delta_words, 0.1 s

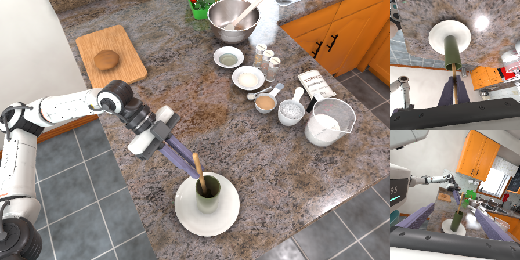R 19 541 -41, -28 7 96, 94 -16 29, 128. L -15 614 264, 67 62 -42, 53 0 85, 11. Camera 834, -3 85 53, 100 3 0

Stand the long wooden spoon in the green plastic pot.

R right 0 L right 0 open 34
